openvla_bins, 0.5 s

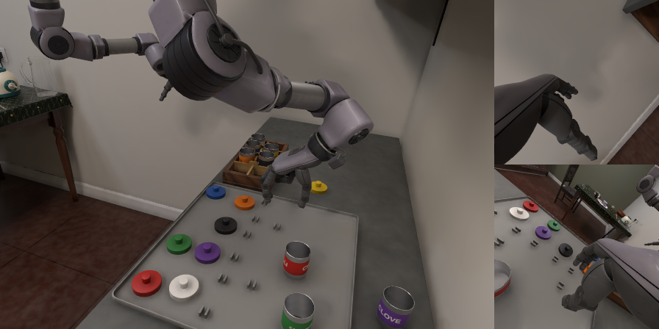R 87 79 721, -5 88 47, -95 -18 24, 61, tips 15 9 124, 24 85 125, 5 84 125, -11 40 66, -27 38 59. L -316 -298 1314, -36 62 70, -51 50 -70, 96, tips 15 12 123, 26 -105 124, 5 -106 125, -16 -106 122, -40 -102 103. Base. Camera 503, 5 -88 -47

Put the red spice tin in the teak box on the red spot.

138 173 54 130 97 112 162 128 128 128 128 128 128 128 128 128 128 128 128 128 128 128 128 128 128 128 128 128 255 128 128 128 128 128 128 128 128 128 128 128 128 128 128 128 128 128 128
